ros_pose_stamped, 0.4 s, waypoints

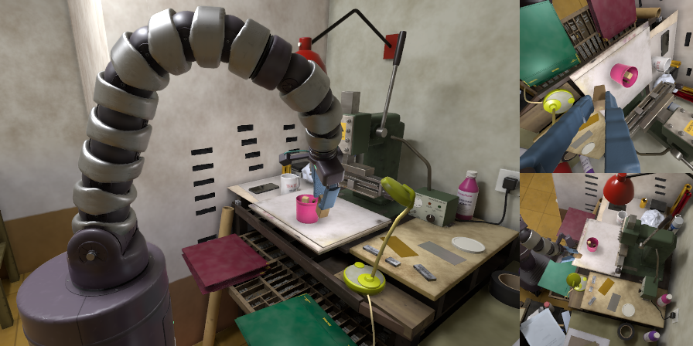R 575 83 278, 26 51 -82, -5 86 51, 28. Camera 219 -642 594, 23 93 -30, 97 -24 -1
pose: {position: {x: 0.5752, y: 0.0827, z: 0.2780}, orientation: {x: 0.012, y: 0.955, z: 0.266, w: 0.131}}
gripper: {position: 0.0284}

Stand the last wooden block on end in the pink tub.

pose: {position: {x: 0.5770, y: 0.1855, z: 0.3060}, orientation: {x: -0.284, y: 0.942, z: 0.136, w: 0.118}}
gripper: {position: 0.0220}
